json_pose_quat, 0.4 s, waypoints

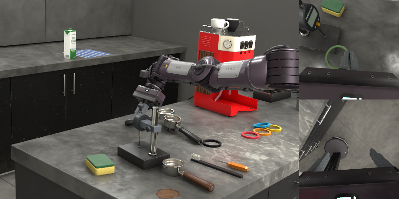R 443 -319 362, 0 0 -100, 0 -100 0, 110. L 567 585 99, -43 44 -79, 72 69 0, 4. Camera -1127 621 637, 96 -4 -26, -3 -100 5
{"right": {"position": [0.443, -0.319, 0.362], "rotation": [0.000, -1.000, 0.000, 0.001], "gripper": 0.110}, "left": {"position": [0.567, 0.585, 0.099], "rotation": [0.299, -0.373, -0.870, -0.125], "gripper": 0.004}}

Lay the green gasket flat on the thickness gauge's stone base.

{"right": {"position": [0.442, -0.318, 0.362], "rotation": [0.000, -1.000, 0.000, 0.000]}, "left": {"position": [0.545, 0.601, 0.087], "rotation": [0.301, -0.360, -0.875, -0.124], "gripper": 0.000}}
